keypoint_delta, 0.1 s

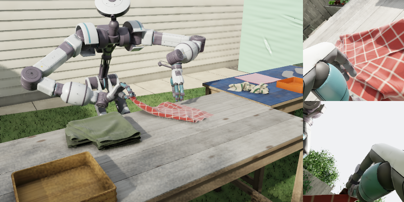R -125 494 1511, 71 17 -68, 24 -97 1, 0, tips 20 51 153, 31 61 154, 6 62 155. L 143 530 1586, -1 100 3, -22 -3 97, 53, tips 21 -21 153, 30 -94 155, 6 -95 155. Base. Camera 1383, -1 33 94, 100 2 0

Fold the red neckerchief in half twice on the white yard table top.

R500500500500500500500500500t505531486i497480491m501490495 L500502498488501495510499501t500500500i500500500m500500500 B500500500
